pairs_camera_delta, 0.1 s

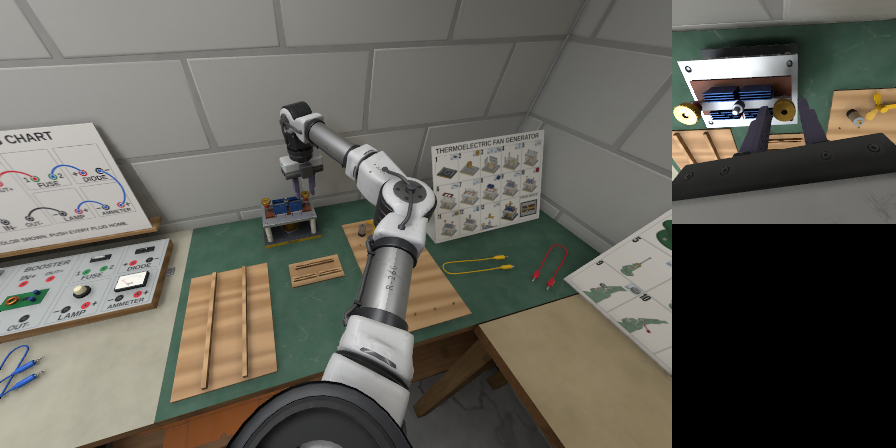R -95 -97 756, 0 72 69, 90 -30 32, 35. Base. Camera 591, 0 -72 -69

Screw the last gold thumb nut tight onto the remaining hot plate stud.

position x=+0 y=+0 z=+0 rotation rx=+0.0 ry=-0.8 rz=-0.6 grip=-14
